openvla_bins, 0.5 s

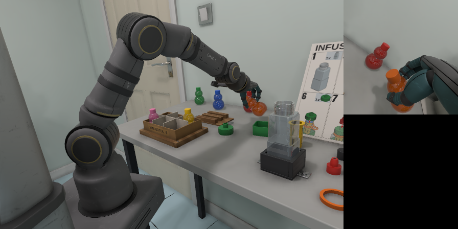R 299 -46 823, 31 77 55, 74 -56 37, 33, tips 13 16 104, 18 61 105, 3 62 105. Base. Camera 314, -13 -95 -29

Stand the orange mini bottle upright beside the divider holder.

126 119 124 188 144 166 58 128 128 128 128 128 128 128 128 128 128 128 128
